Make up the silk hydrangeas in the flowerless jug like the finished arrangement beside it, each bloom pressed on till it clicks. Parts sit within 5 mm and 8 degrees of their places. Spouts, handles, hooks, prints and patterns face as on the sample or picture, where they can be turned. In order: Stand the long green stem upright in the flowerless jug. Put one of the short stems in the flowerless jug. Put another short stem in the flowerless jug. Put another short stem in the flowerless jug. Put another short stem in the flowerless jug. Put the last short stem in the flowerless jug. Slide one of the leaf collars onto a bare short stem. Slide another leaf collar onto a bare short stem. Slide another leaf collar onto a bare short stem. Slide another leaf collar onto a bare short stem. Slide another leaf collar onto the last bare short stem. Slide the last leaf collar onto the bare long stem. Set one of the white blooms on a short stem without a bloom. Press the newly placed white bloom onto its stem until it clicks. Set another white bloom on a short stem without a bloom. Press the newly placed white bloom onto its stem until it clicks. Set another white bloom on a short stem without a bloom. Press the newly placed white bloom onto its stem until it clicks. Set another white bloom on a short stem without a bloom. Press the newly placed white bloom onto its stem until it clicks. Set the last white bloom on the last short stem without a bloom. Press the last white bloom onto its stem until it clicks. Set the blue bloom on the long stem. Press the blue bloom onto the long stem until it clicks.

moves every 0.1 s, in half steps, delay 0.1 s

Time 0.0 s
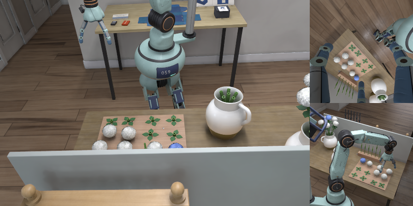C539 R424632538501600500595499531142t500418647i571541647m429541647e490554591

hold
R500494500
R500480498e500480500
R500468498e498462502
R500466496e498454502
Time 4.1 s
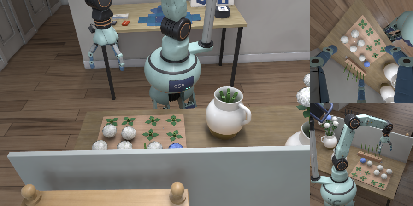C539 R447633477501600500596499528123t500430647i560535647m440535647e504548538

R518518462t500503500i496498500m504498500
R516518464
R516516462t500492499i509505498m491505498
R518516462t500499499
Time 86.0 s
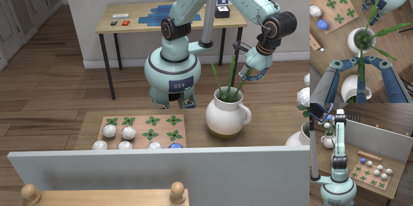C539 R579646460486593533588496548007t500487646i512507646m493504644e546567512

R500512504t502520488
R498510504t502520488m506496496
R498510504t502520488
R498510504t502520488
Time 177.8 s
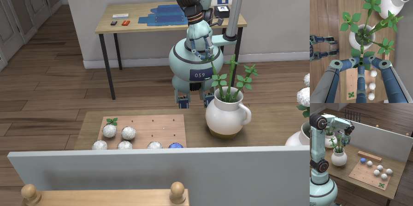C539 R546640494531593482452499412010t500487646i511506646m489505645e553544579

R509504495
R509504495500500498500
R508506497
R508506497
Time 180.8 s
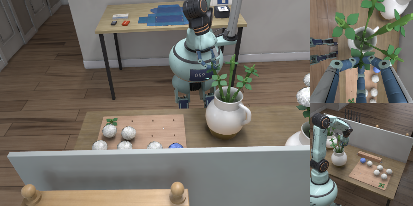C539 R552650491531593483451501413010t500486646i512505646m489505646e552545573

Rt500499500i501501500m499501500
Rt500497500i503502500m497502500
Rt500495500i505503500m495503500
R498500500t500491500i508505500m491505500
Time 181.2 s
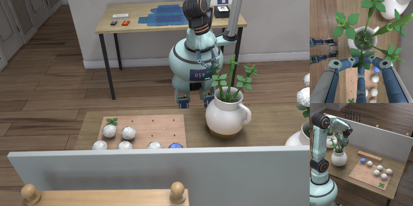C539 R552650491531593483451500413016t500483647i514507646m486507646e552545573

Rm493504500
R500498502t500496500
Ri501502501
R500498500
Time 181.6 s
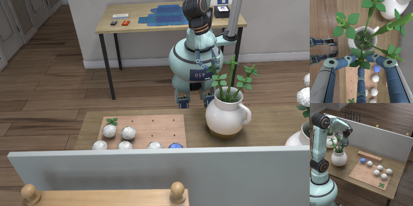C539 R552649491531593483451500413031t500476647i521511646m480511646e552545573

hold
hold
hold
R496488504
R491474505
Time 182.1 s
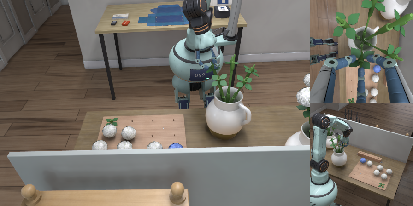C539 R552648492532593483451501413031t500476647i520512647m479511646e552545574

R485460508
R475456509
R450480510502502502500
R426514510504502504500i501500500m500501501
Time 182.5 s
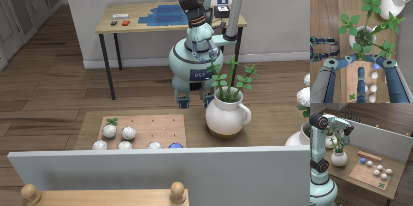C539 R545641494531594483451500413031t500476647i520512647m479511646e553544577

R415540506505502507500
R411554506505502507500
R411558506505502507500
R411558508505502509500t500499500
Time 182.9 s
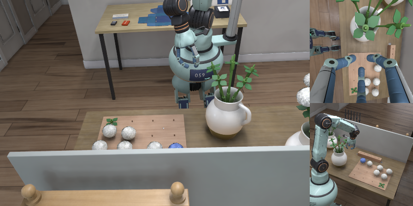C539 R526651495527595486450502414032t500476647i521512647m479512647e547546568

R411558508503502508500
R411558506503502508500
R413558506505502509500
R413558506505502509500m499500500
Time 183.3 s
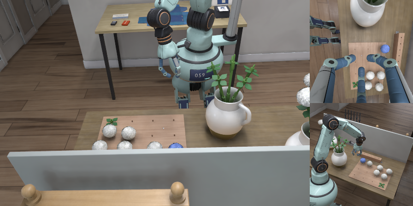C539 R507664496522597489449502414033t500475647i521512647m479512647e536551557

R413558506503502508500
R413556506503502508500
R411556506505502509500
R411558506505502509500i501501500
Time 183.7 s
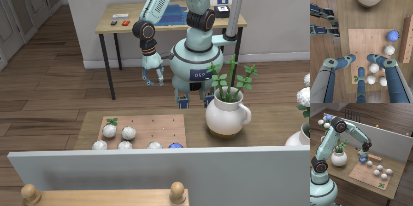C539 R487676498517598492447502415033t500475647i521512647m478512647e524559549

R413558506503500508500
R413558506503500508500
R415556506503502508500
R413556506505502509500
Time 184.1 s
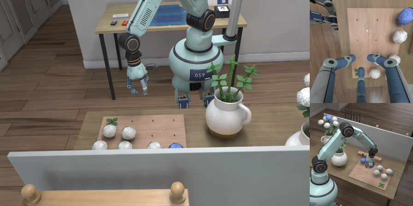C539 R468689499512599494447501415034t500475647i522513647m478512647e510569543

R413556506503502508500
R411558506503502508500t500499500m499501500
R413556504503502508500
R411558506505502511500
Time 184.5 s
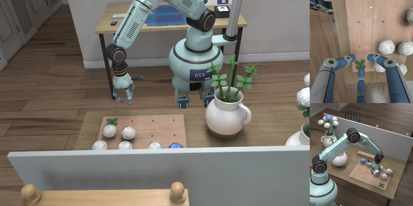C539 R448702500507600497446501416035t500475647i522513647m478513647e498582539

R413556506503502510500
R415558506503502508500
R431562504503502506500
R451564503
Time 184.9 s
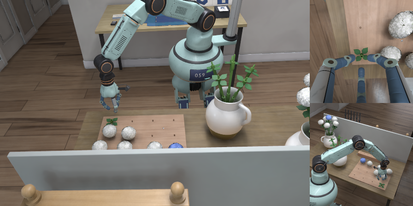C539 R431715502502600500444501417035t500474647i522513647m477513647e487598538

R476548499500500504500
R492532499
R500516500
R502506500
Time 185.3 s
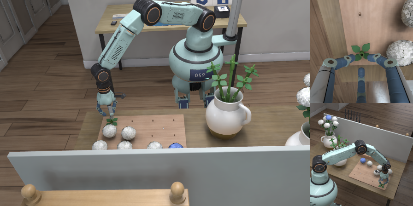C539 R427722502500600500444500417035t500474647i522513647m477513647e484604537

hold
hold
R500506500
R500512498t500502499i498499499m503499499
R502522498t500502500i499499500m502499500
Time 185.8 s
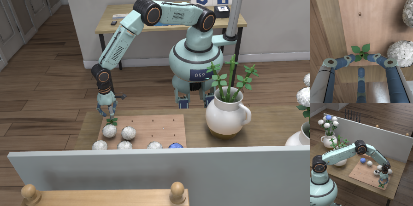C539 R427724502500600500444500417035t500474647i522513647m477513647e483605537

R502528498t500501500
R502530498t500504499i494496498m506496498
R500530500t500503500i498499500m502498500
R498522500t500505498i493496497m507496497
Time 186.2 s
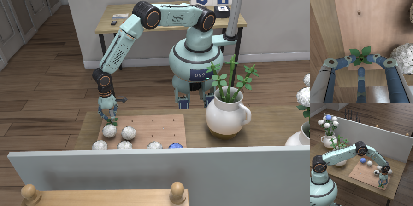C539 R428730501500600500444500417028t500477646i519511646m481511646e482610536

R500516500t500499500i500501500m499500500
Rt500499501i501501501
R500502500m497502501
Rt500503501i498498501m502499501
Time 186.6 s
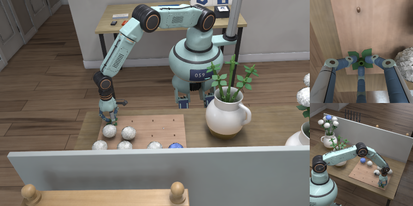C539 R428732501500600500444500417026t500478646i517510646m482510646e482611535

Rt500505500i496497500
Rt500506500i495497500
Rt500506500i495497500m504498500
Rt500505500i495497500m504498500
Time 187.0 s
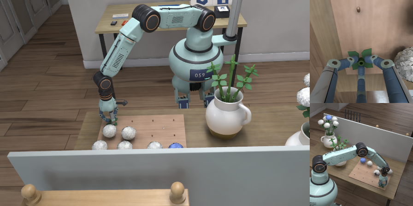C539 R428732501500600500444500417018t500483647i514508647m484509647e482611535

Rt500506500i495497500m504498500
Rt500501500i499500500m504497500
Rt500504498i495497497m504498498
Rt500510494i487492492m512493493
